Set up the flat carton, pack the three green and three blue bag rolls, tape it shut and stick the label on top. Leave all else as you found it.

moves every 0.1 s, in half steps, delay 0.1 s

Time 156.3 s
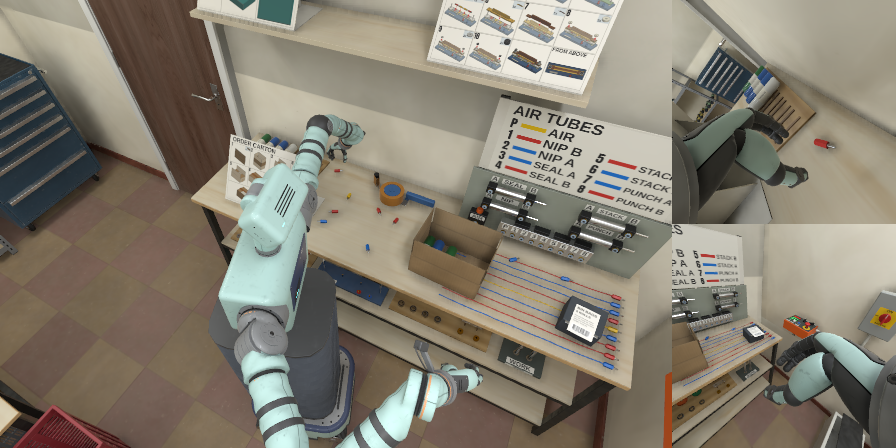C550 R558725327508582557599500486032t513517605i518562606m504562605e473724272 L490805596506600496585493448048t513491604i518431605m504431605e476715534

hold
hold
L500500498
hold
hold
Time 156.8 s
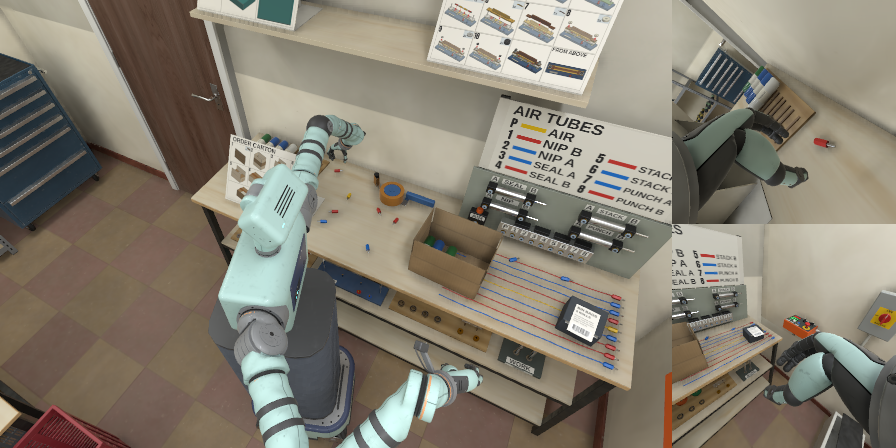C550 R558725327508582557599500486032t513517605i518562606m504562605e474724272 L490805595506600496585493448048t513491604i518431605m504431605e476715534

hold
B498501500
B491503500
B481506499
B472510499
B463513499
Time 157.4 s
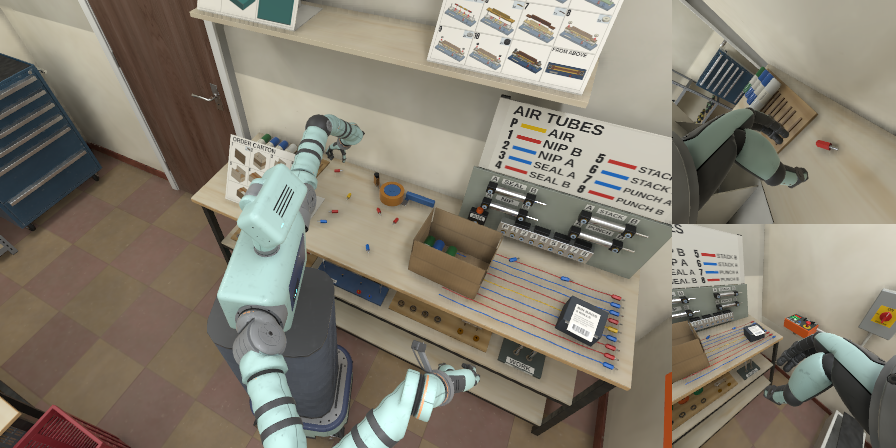C550 R555726328508582557599501486032t513517605i518562606m504562605e469724274 L488805596505600497585494448048t513491604i518431605m504431605e472715536

B455516499
B448518499
B443520499
B440521499
B439522498
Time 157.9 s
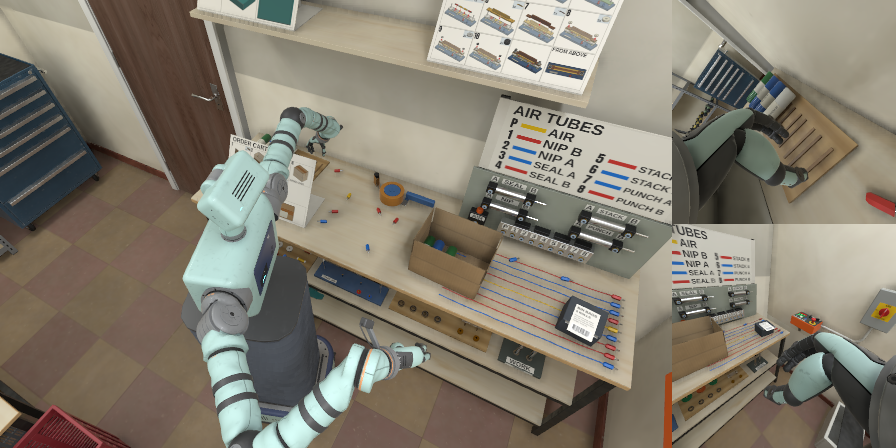C550 R529725342508582557599500485032t513517605i518562606m504562605e444724287 L463805610506600496585493448048t513491604i518431605m504431605e448715548

B439522498
B440521499
B443520499
B448518499
B455516499
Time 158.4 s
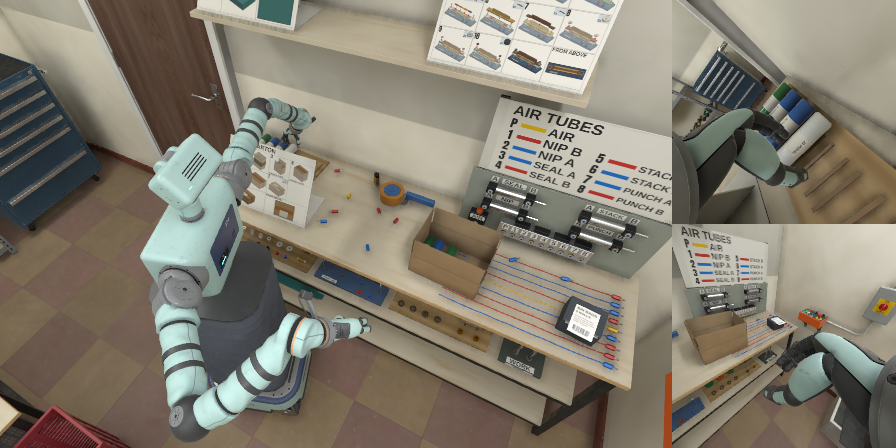C550 R497725358509582557599500485032t513517605i518562606m504562605e412724303 L432805627506600496585493447048t513491604i518431605m504431605e417715565

B462514499
B471510499
B480507499
B490504500
hold
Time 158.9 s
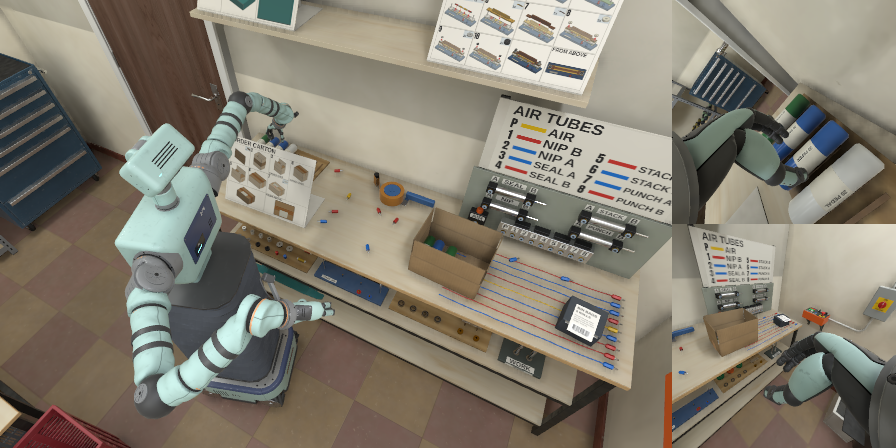C550 R478725368509582557599500484032t513517605i518562606m504562605e394724313 L415805636506600496584493447048t513491604i518431605m504431605e400715575

hold
hold
hold
hold
hold
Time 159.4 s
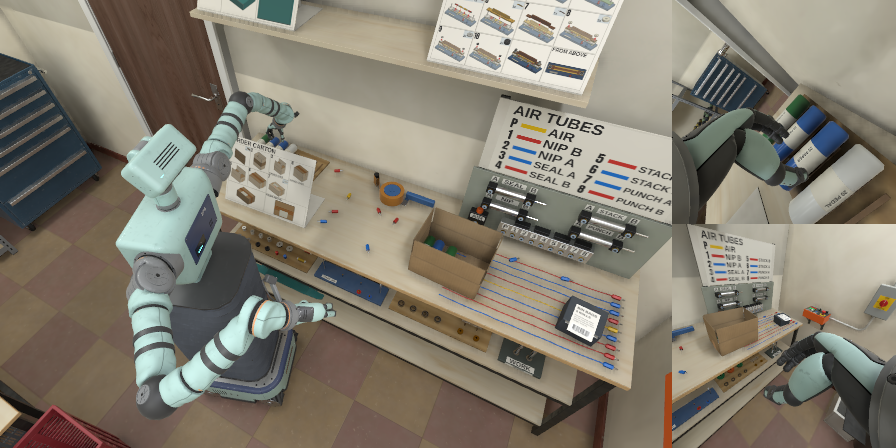C550 R479726367509582557599500485032t513517605i518562606m504562605e394724313 L415805636506600496584493447048t513491604i518431605m504431605e399715575

hold
hold
L498502498
L490530498
L482560498
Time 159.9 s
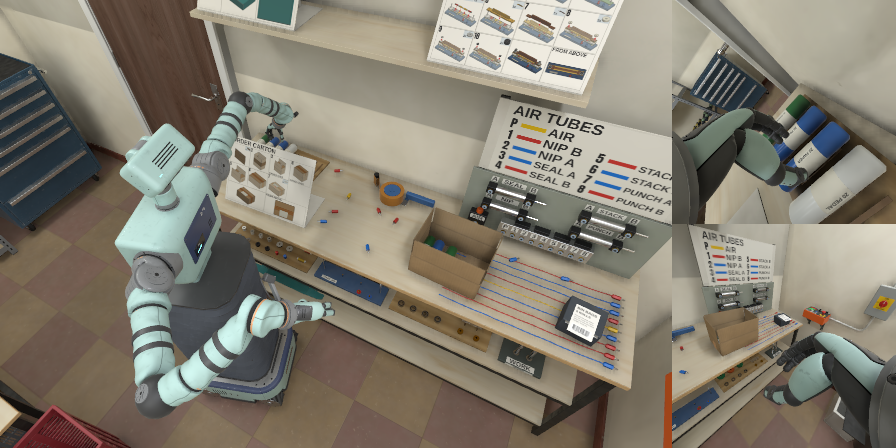C550 R479726367509582557599500485032t513517605i518562606m504562605e394724313 L415806636506600496584493447048t513491604i518431605m504431605e399716575

L484564499500502500500
L490554498
L494546499
L498536498
L498522498
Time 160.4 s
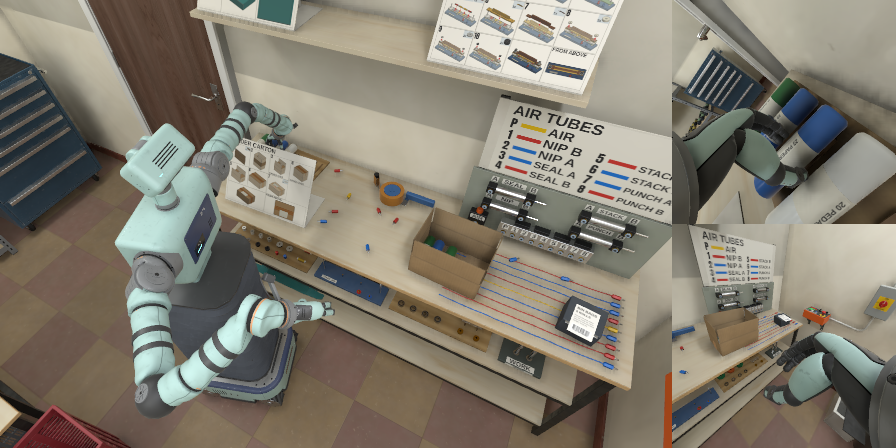C550 R478725368509582557599500485032t513517605i518562606m504562605e394724313 L412821636506600495584493446048t513491604i518431605m504431605e402728576

Lm500495501
L498506500500500498500m499495501
L498504502t499504500m499494501
Lt499505500
Lt500499501i500503501m500497501
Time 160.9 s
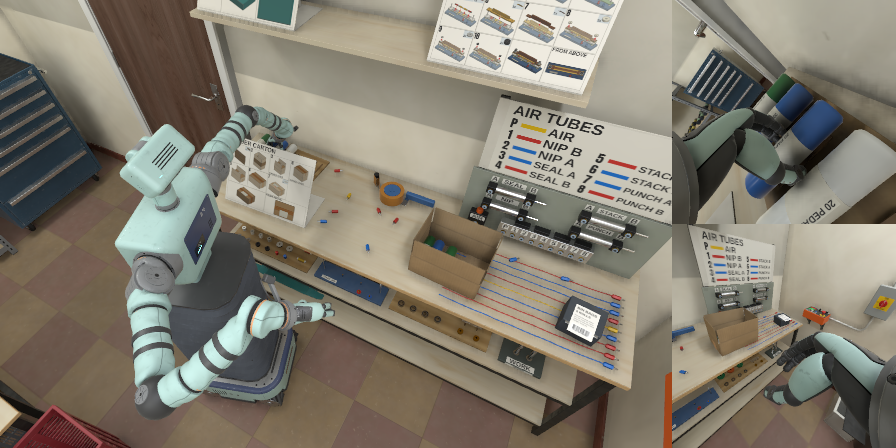C550 R478726367509582557599500485032t513517605i518562606m504562605e393724313 L412824636505600497584494446043t513488604i518431605m504434605e402731575

Lt500496500i500509500m500499500
Li500512500
Lt500495500i500501500m500499500
Lt500496500i500498500
Lt501492499i500506499m500501500
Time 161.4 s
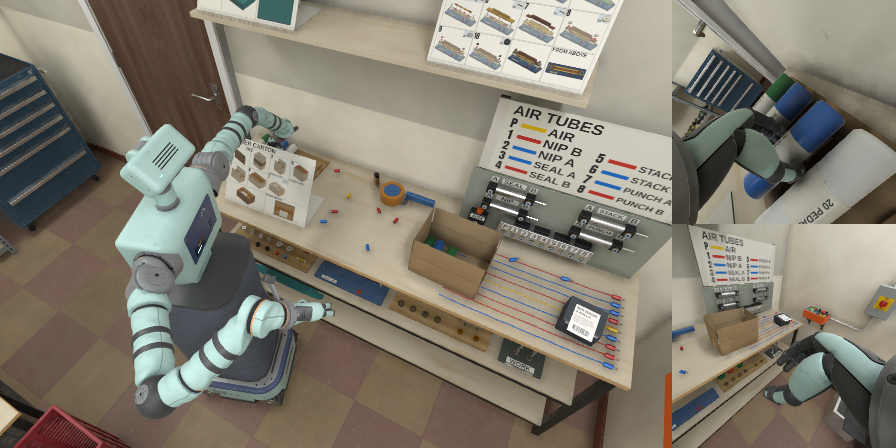C550 R479726367509582557599500485032t513517605i518562606m504562605e393724313 L412825636505600497584494446037t513485604i518437606m503435605e402731575

Lt502477494i499518496m500508499
Lt504464485i499528491m501514496
L496496499t504461482i499529490m501514496
L498484500t505460481i500529489m501515495
L498468502
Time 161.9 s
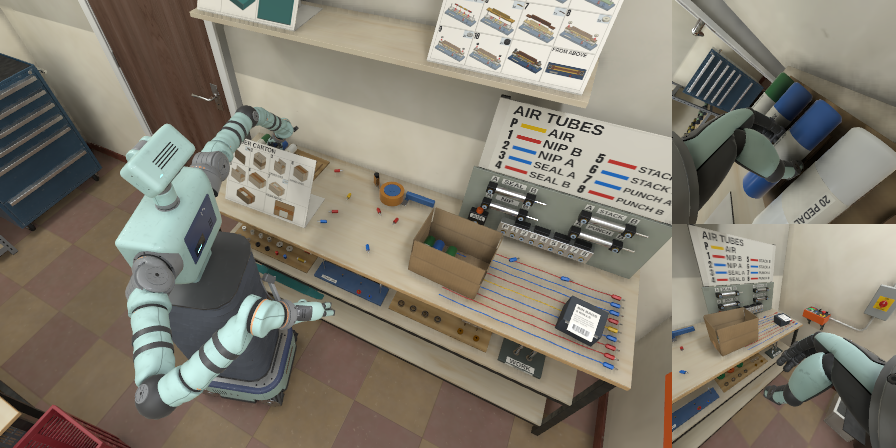C550 R479725368509582557599500485032t513517605i518562606m504562605e393724313 L412825636506600496584493446028t513480604i517439605m504439604e402731575

L498450500t504464483m500513496
L498432498t502467485i505525491m501510497
L496422497t500471489i505522494m501508498
L496424497t499476492i504518495m501506498
L498452500t499481494i501515496m500505498
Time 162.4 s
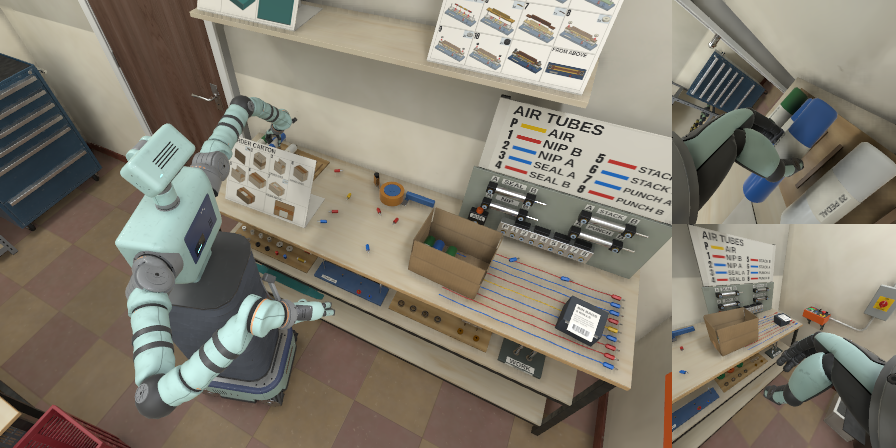C550 R479725368509582557599500485032t513517605i518562606m504562605e393724313 L412811636506600497584493446027t514479604i516440605m504440605e399718575

Lt500485496i500511497m499504499
Lt501488497i500509498m499503499
Lt502488497i500508498
L498496498t502484497i500510498m500505499
Lt503477493i499515496m500508498
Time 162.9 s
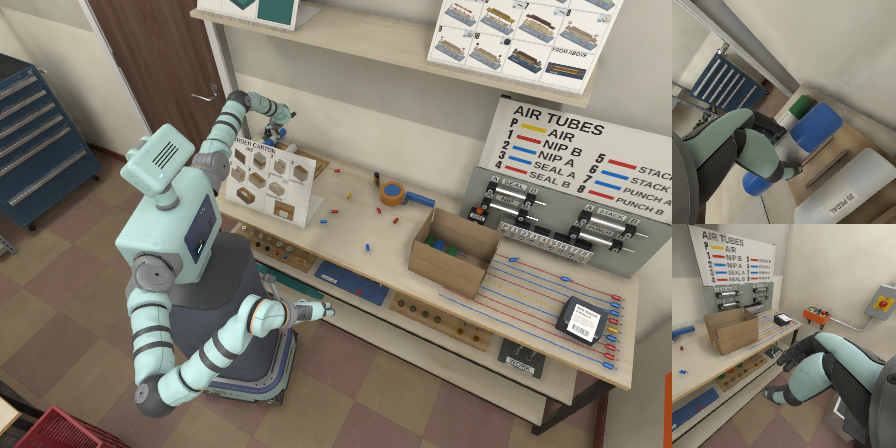C550 R479725368509582557599500485032t513517605i518562606m504562605e394724313 L412806636506600496584493446030t511481604i518440605m503438605e398714575

Lt504469489i499520494m500511497
Lt504468487i499521493m500511496 B502499500
Li499522493m500512496 B509497500
Lt504470489i499521494 B518493500
Lt504473490i499520494m500511497 B527490501
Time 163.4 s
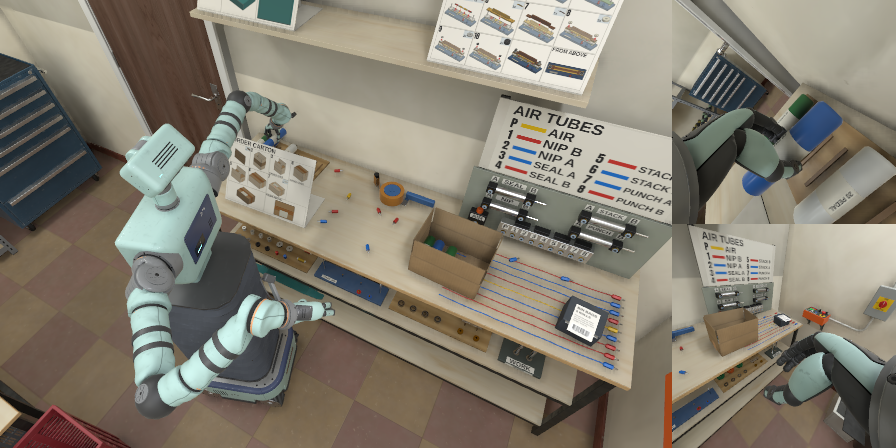C550 R479725367509582557599500485032t513517605i518562606m504562605e395724313 L412806636506600496584493446028t511480604i518440605m503439605e400714574

Lt504475492i500518495m500509497 B536487501
Lt503479494i500515496m500507498 B544483501
Lt502483496i500512497m500505499 B550481501
Lt501486497i500510498m500504499 B555480501
Lt501487497i500509498 B559478501
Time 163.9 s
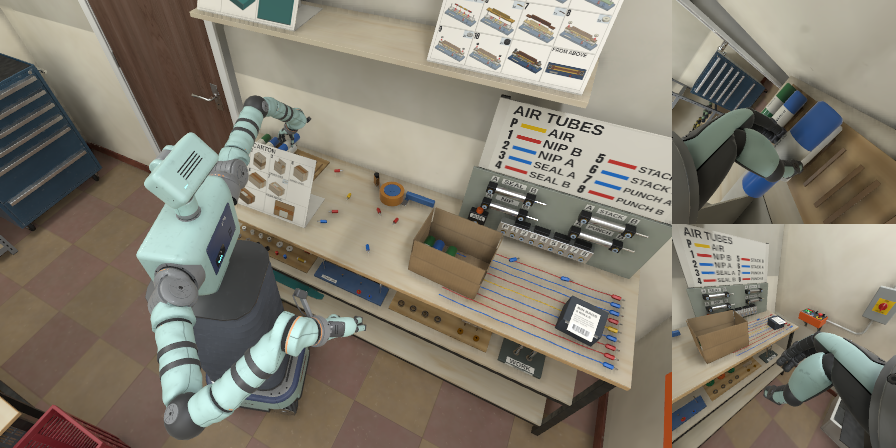C550 R500725356509582557599500485032t513517605i518562606m504562605e415724301 L432806624506600496584493447029t512481604i518440606m503439605e419714563

Lt502488497i500508498 B561477501
Lt502485497i500509498 B561477501
Lt502480494i500513497m500506498 B560477501
Lt502475492i500516495m500508497 B558478501
Lt503473491i499517495 B554480500
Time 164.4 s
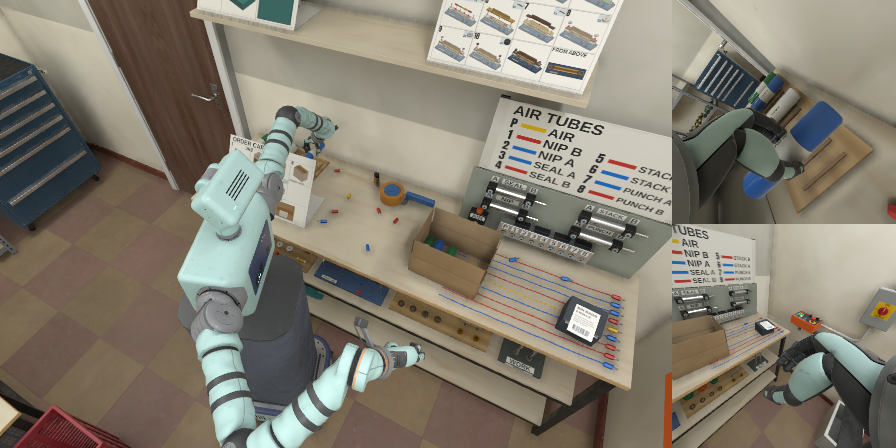C550 R532726339508582557599500485032t513517605i518562606m504562605e447724284 L463806607506600496584493447030t513482605i518440606m503439605e450714545

Li499518495m500509497 B548482500
Lt503473491 B542484501
B534487501
Lt502475492i500517495 B526491500
Lt502477493i500516496m501508498 B516494500
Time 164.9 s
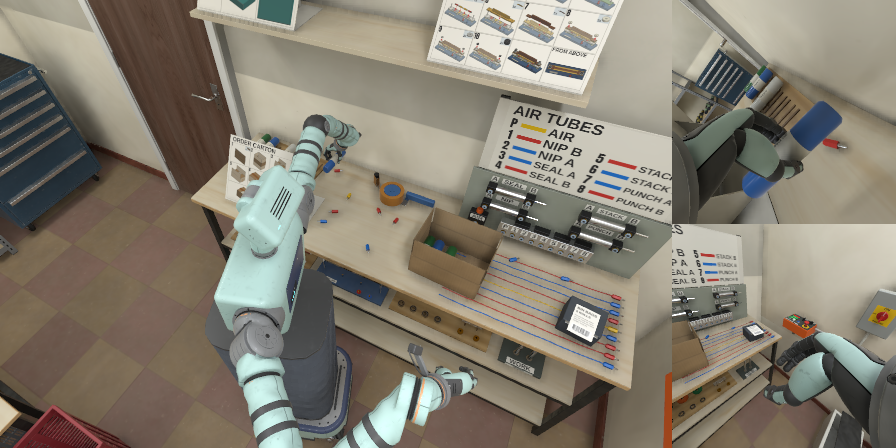C550 R556726325508582557599500486032t513517605i518562606m504562605e471724270 L487805593506600497585493447028t513481604i518440606m503440605e473714532

Lt502479494i500514496m501507498 B507497500
Lt502480494m500506498
Lt502481495i499512497
hold
Lt502482495
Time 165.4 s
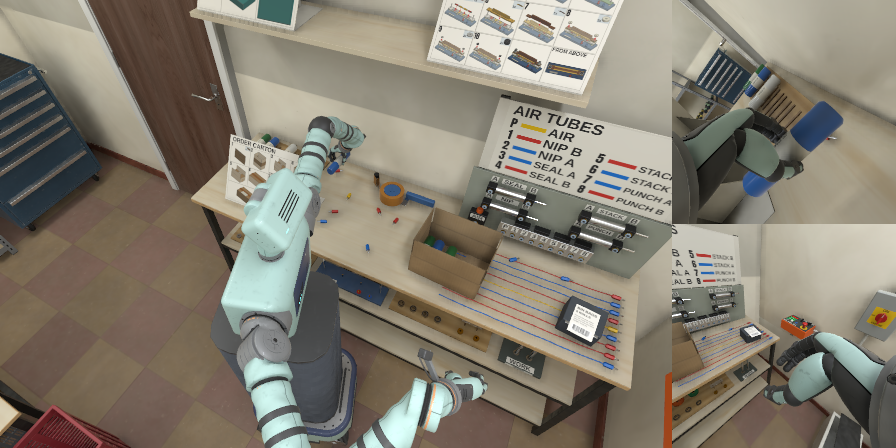C550 R559725323508582557599500486032t513517605i518562606m504562605e475724268 L490805591506600496585493447029t512481604i519441606m504439605e477714530

hold
Lt502480495
Lt502478494i499514496m500507498
Lt502477493i499515496
hold
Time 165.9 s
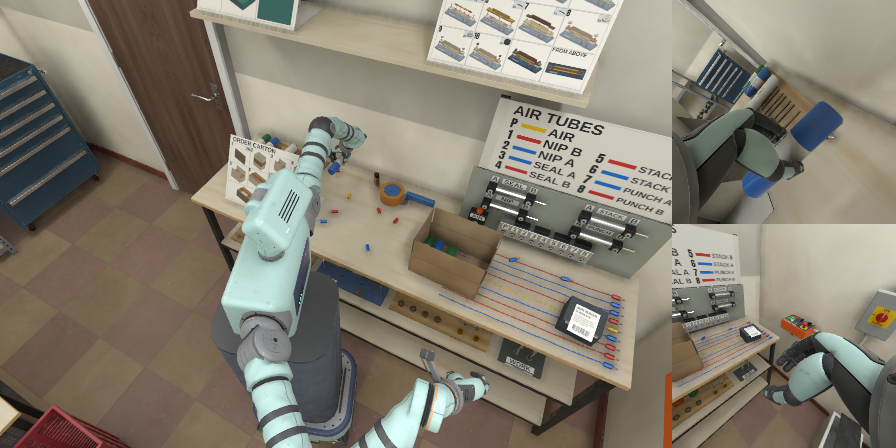C550 R560726323508582557599500485032t513517605i518562606m504562605e475724268 L491806591506600496585493447029t512481604i518440606m503440605e478714530

L498492498498502500500
L510464490484524501500
L521430478467550501500
L529420467461562500500
L537424459462566498500
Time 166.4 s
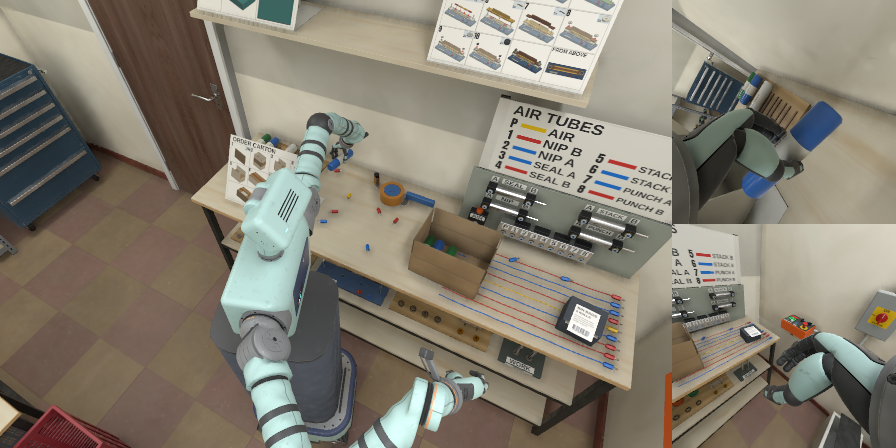C550 R560725324508582557599500485032t513517605i518562606m504562605e475724268 L493799589503598483573486433029t512481604i517440606m503439605e476708529

L545432450464566499500t502478494
L552442443464568497500
L561452433466570495500
L569460422471570494500
L575466411473570492500t502480494i500514496
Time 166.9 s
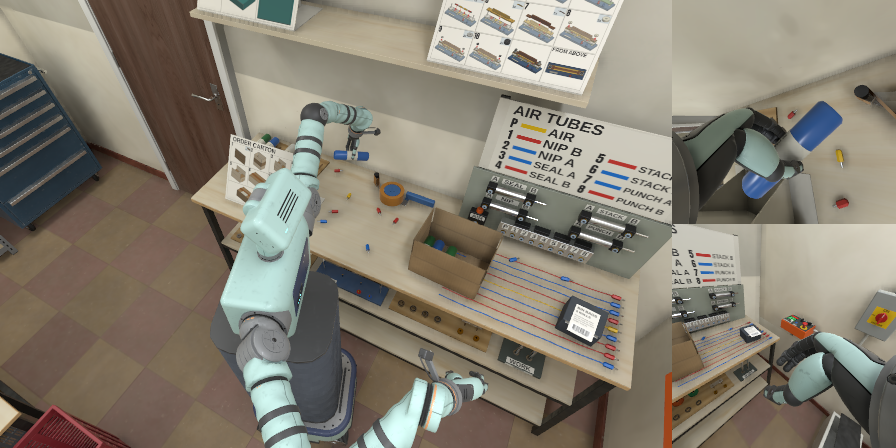C550 R560725323508582557599500485032t513517605i518562606m504562605e475724268 L504783576486589456526461412029t512481604i517440606m503439605e472697525

L579470406475568493500
L581476404477568491500t502481495i500513497
L583480403480566490500t502480494
L584484401484562489500t502479494i499514496
L584488399486560487500
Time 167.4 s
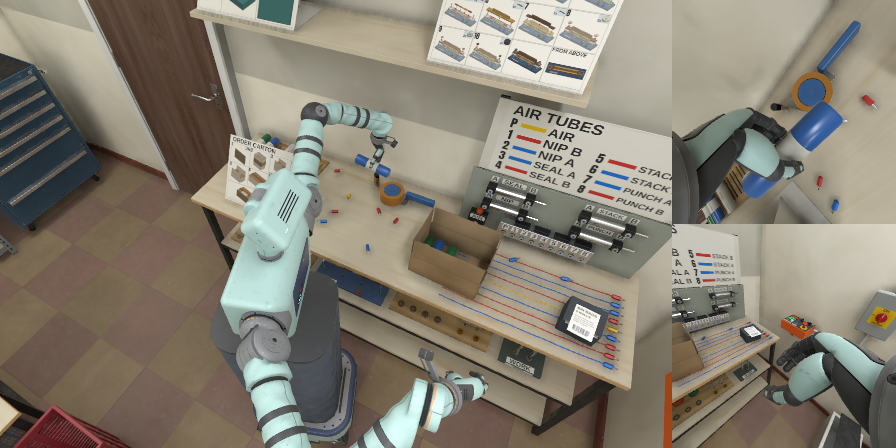C550 R560725323508582557599500485032t513517605i518562606m504562605e475724268 L528775548458580456462441429029t513481604i518440606m503439605e473697525

L582488398488556487500
L582490398490554488500
L582492398492554488500
L580492400495552487500t502478493i500515496
L580492400495548487500
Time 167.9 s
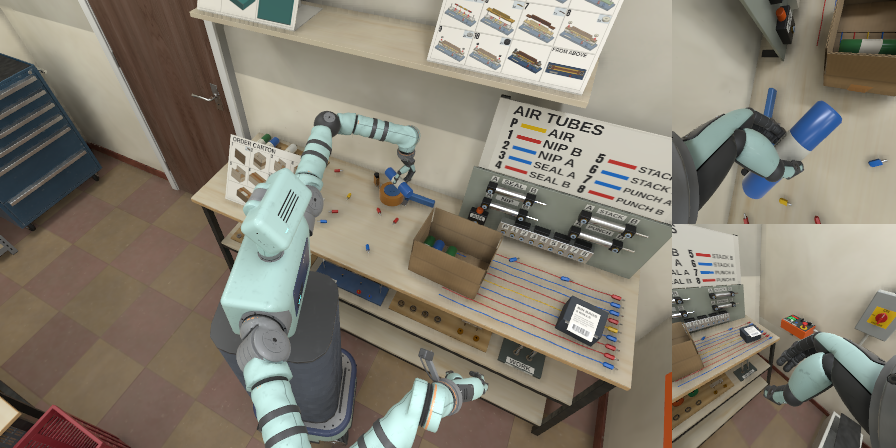C550 R560725323508582557599500485032t513517605i518562606m504562605e475724268 L551774521447581475426442467029t513481604i517440605m503439605e485708527

L578494400495546487500e576548479
L578494400497546485500e575542471
L578494400499544485500e582542460
L577496402499542485500
L577496402499542485500
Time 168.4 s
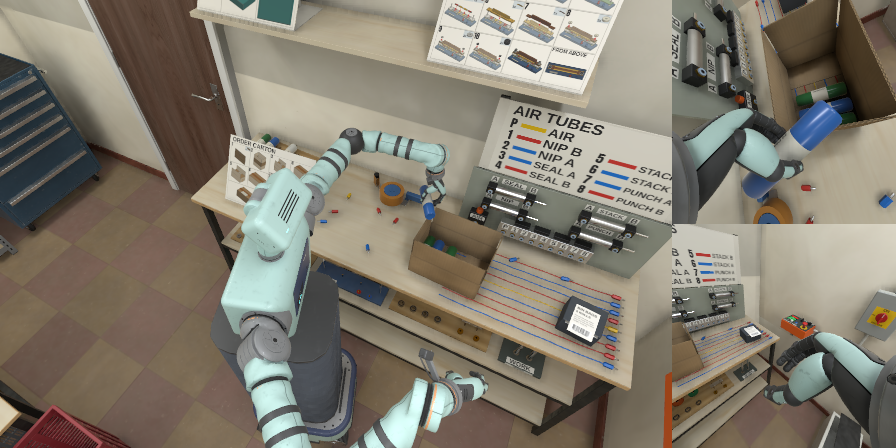C550 R560726323508582557599500485032t513517605i518562606m504562605e475724268 L575773494451587496413451506028t513481604i517440606m503439605e505722520

L578496400501542484500
L575496401501540484500
L575496401501538484500
L572500407501536484500
L545534440502524488500
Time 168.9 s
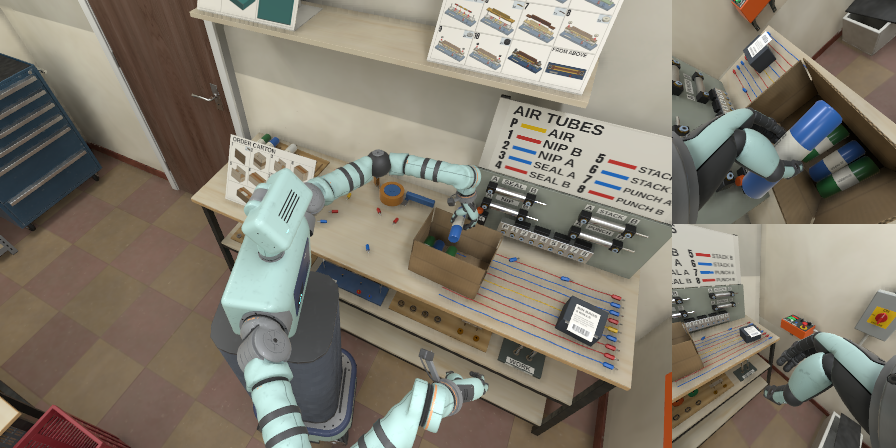C550 R560726323508582557599500485032t513517605i518562606m504562605e475724268 L597773467465593514417462541028t513481604i517440606m503439605e527730500

L512572480
L498588502
L496592509
L497592505
L498590502
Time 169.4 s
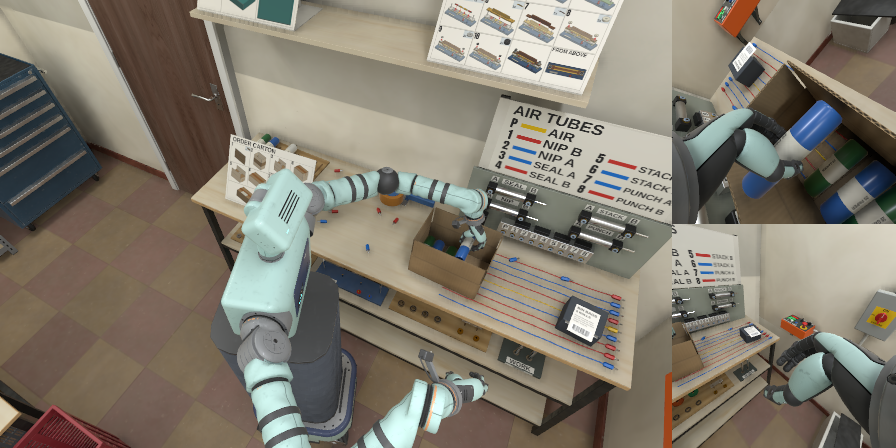C550 R559725323508582557599500485032t513517605i518562606m504562605e475724268 L604791459471594518420465549028t513481604i517440606m503439605e531741491

L498590502
L498590502
L497580504
L495566503
L495552503
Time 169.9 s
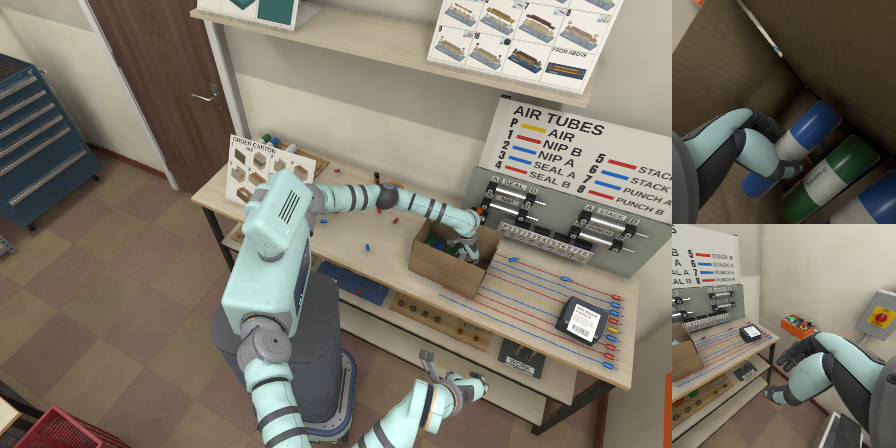C550 R560726323508582557599500485032t513517605i518562606m504562605e475724268 L604815459471594518420465549028t513481604i517440606m503439605e530752484

L495536503
L498516502
L498502502t501478494m501508498
hold
hold
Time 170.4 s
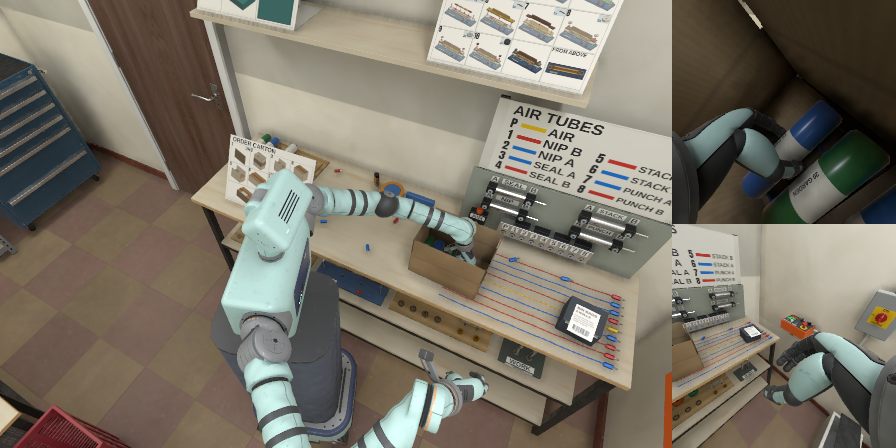C550 R560725323508582557599500485032t513517605i518562606m504562605e475724268 L604826459471594518420466549028t513481604i517440606m503439605e530756480

Lt501480494i500514496
hold
Lt501481495i500513497m500507498
L496494501
Lt502480495
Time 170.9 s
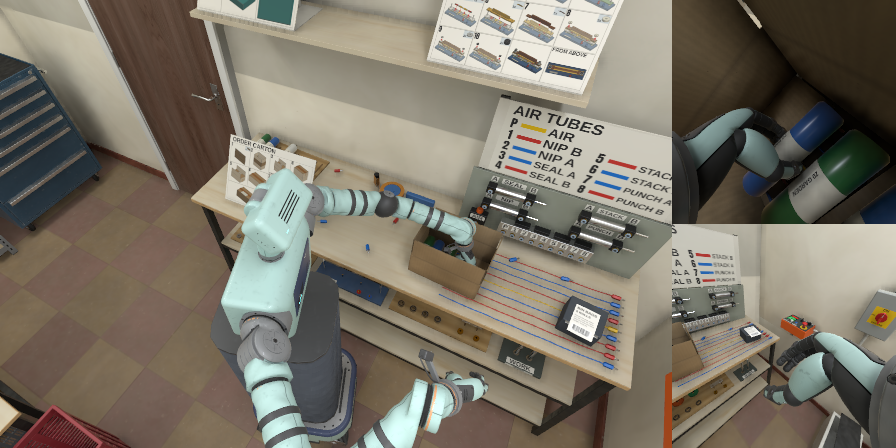C550 R560726323508582557599500485032t513517605i518562606m504562605e475724268 L604826459471594518420466549029t512481604i518441605m504439605e530756480

L496494501
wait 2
Lt501489498i500507499m500504499
Lt500499500i500501500m500501500
Lt500501500i500499500m500499500
Lt500501500i500499500m500498500
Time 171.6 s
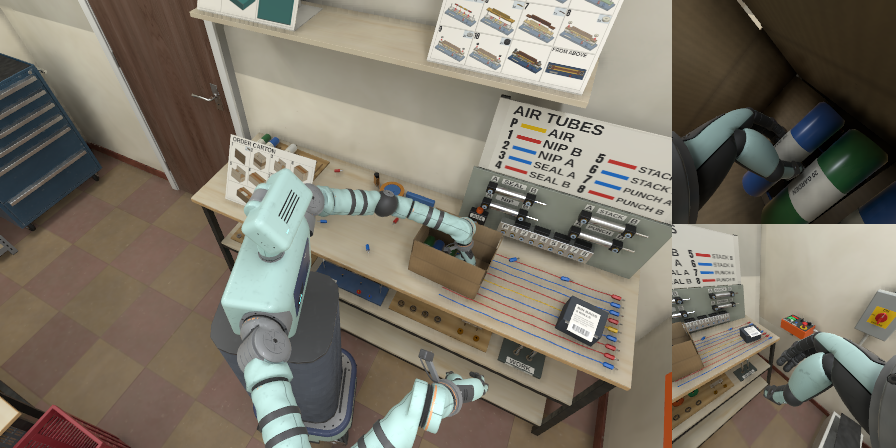C550 R560726323508582557599500485032t513517605i518562606m504562605e475724268 L604825459471594518420466549030t511482605i518440606m504439605e530756481

Lt500501500i500498500m500498500
Lt500502500i500498500m500498500
Lt501508499i500492499m500493499
Lt501509499i499492499m500491499
Lt501507499i499494499m500494499
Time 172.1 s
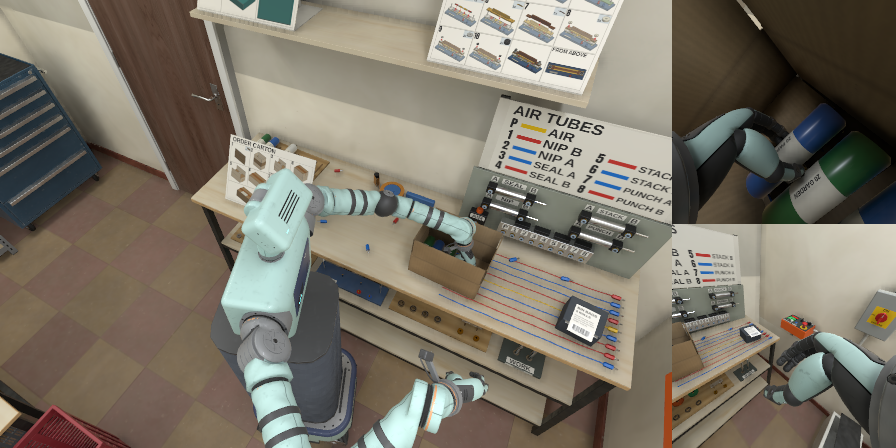C550 R560725323508582557599500485032t513517605i518562606m504562605e475724268 L604825459471594518420466549039t511486605i518435606m504435605e530756481

Lt501502500i500499500m500499500
L498486502t500499500i500501500
L498462502
L498430502m500501500
L498396500e505450534
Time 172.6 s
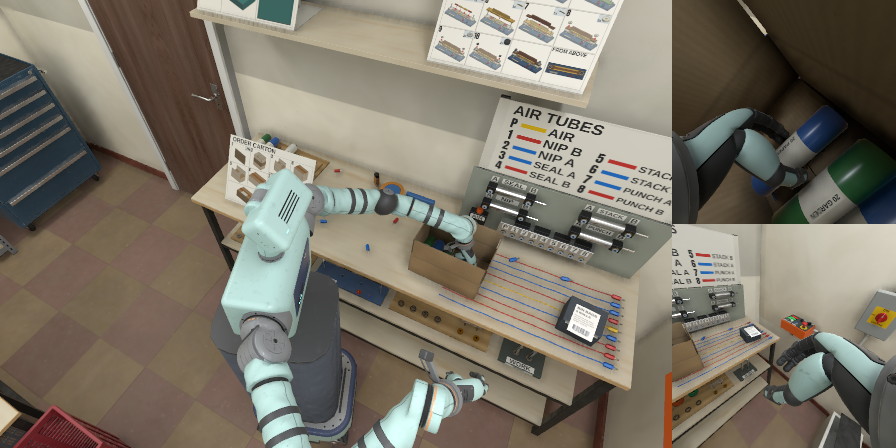C550 R560726323508582557599500485032t513517605i518562606m504562605e475724268 L604822459471594518420466549049t512492604i518431605m504430605e530755483

L496374499
L496368501
L493368507500496502500
L484374517500488502500
L465396540502474500500
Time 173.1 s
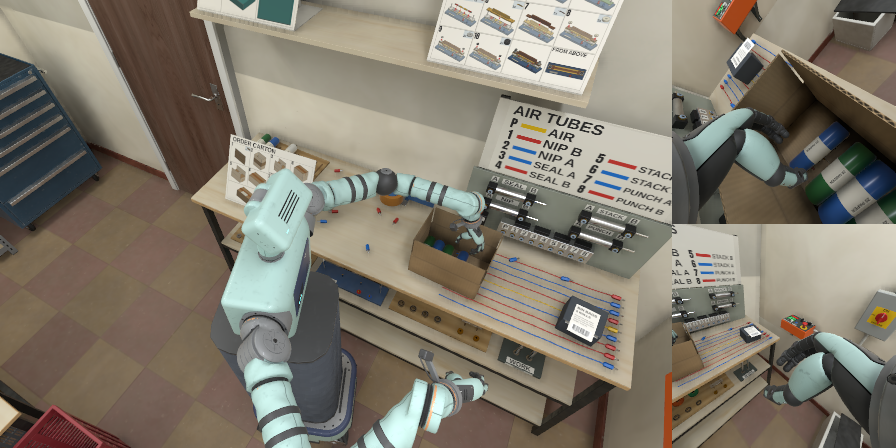C550 R560725323508582557599500486032t513517605i518562606m504562605e475724268 L603789460471594518419466548048t512491604i518431605m504430605e530740493

L440430571506454499500
L423458594507438497500
L415472603502432498500
L415480605498430498500
L415486603498430498500
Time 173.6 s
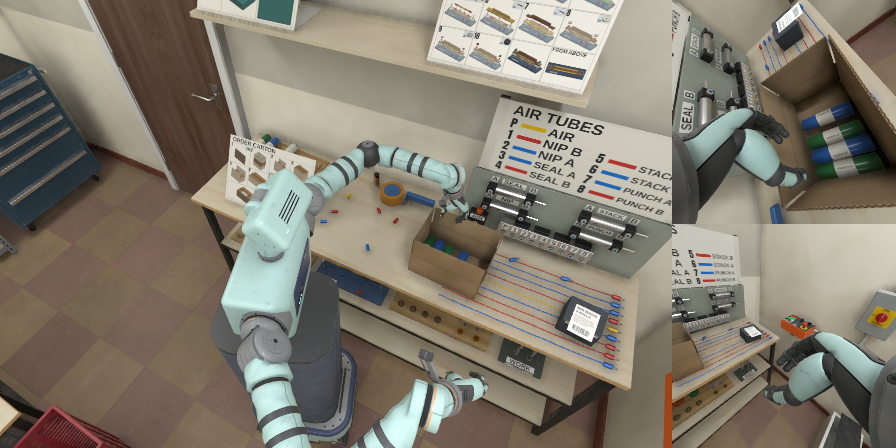C550 R559725323508582557599500486032t513517605i518562606m504562605e475724268 L587772479468594508406468506048t512491604i518431605m504430605e514725514

L415492603498430500500
L415498603496428499500
L414504603494428499500
L414508603494428499500
L414510603494428499500
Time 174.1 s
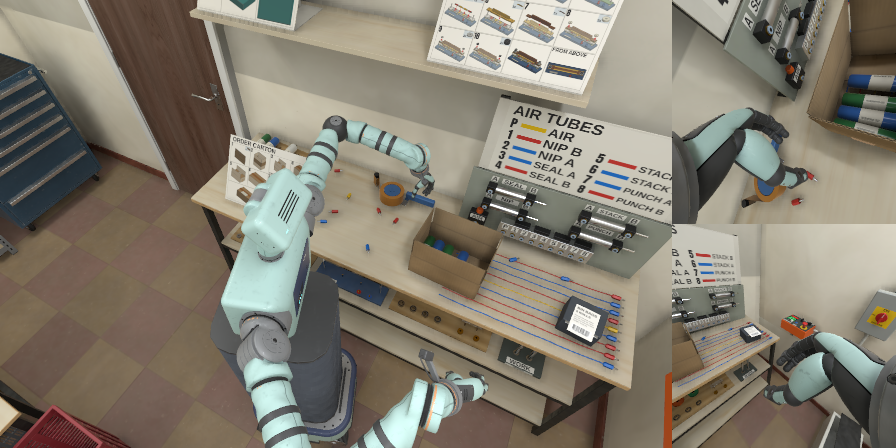C550 R560725323508582557599500486032t513517605i518562606m504562605e475724268 L564771507474595484422470445048t512491604i518431605m504430605e487709526

L414514603496428499500
L412516600498430500500
L414518599498430498500
L415522597500430498500e468474489
L415526595504432501500
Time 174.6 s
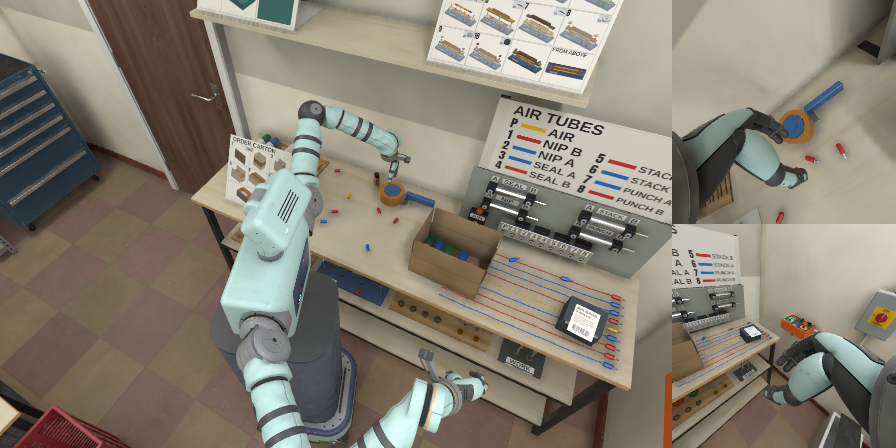C550 R560725323508582557599500485032t513517605i518562606m504562605e475724268 L541776535494595468474468409048t512491604i518431605m504430605e470694524

L415530595506434501500
L417534595505434503500
L418538591507436506500
L420542590511438508500
L423548588512440511500
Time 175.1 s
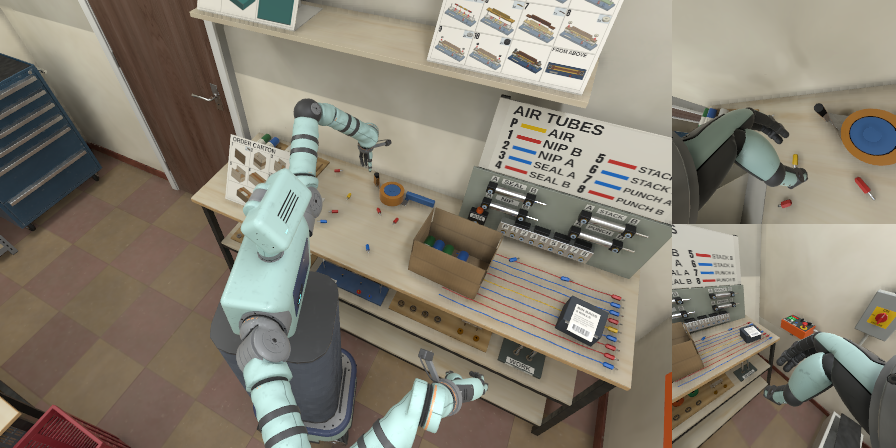C550 R560725323508582557599500485032t513517605i518562606m504562605e475724268 L518786562513596474535471411048t512491604i518431605m504430605e468692523

L425554587514442513500
L428558583515446515500
L428562581514448519500
L442552564513458517500
L472526529
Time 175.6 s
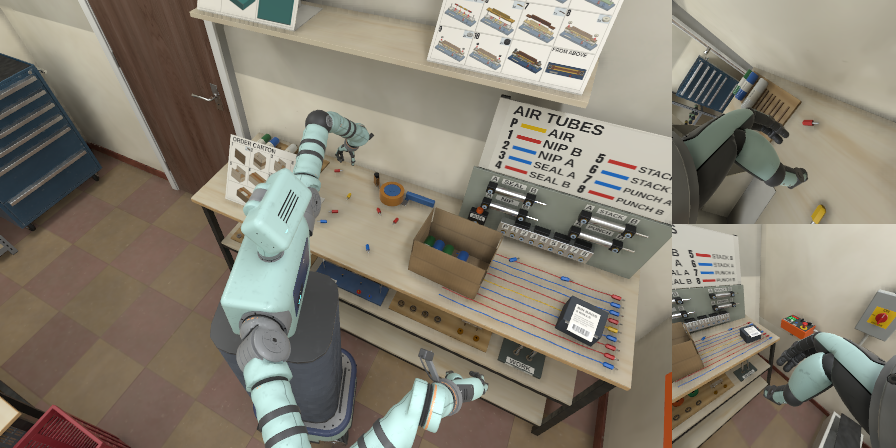C550 R560725323508582557599500485032t513517605i518562606m504562605e475724268 L500799585511599491577486437048t512491604i518431605m504430605e477709529

L493504505504496503500
hold
hold
hold
hold
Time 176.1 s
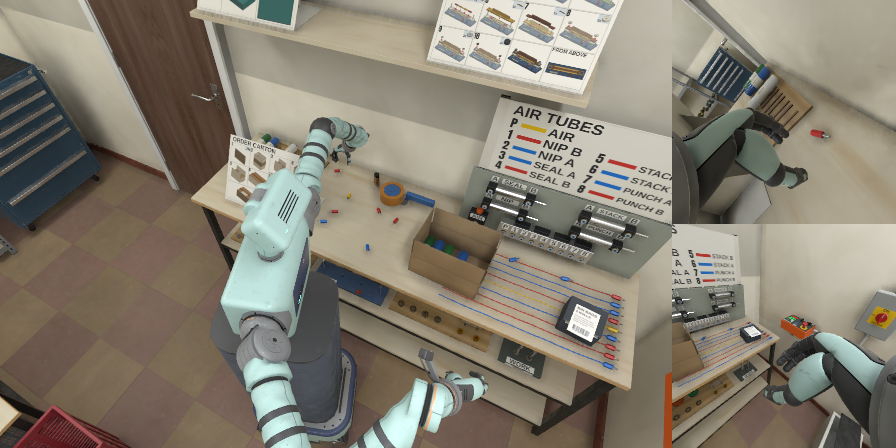C550 R560725323508582557599500485032t513517605i518562606m504562605e475724268 L494805591506600497585493448048t512491604i518431605m504430605e479715530

L500502498
hold
hold
L498496498
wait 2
B496501500
